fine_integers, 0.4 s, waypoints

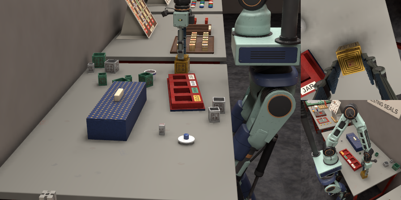R 304 -205 89, 1 0 -100, -12 -99 0, 49. Base. Camera 212 1762 614, 11 -93 -35, -99 -11 -3
30372,-20458,8894,31328,-1946,129,4907,0,0,0

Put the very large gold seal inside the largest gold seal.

30372,-20458,8094,31359,-1895,164,6859,35,-45,3
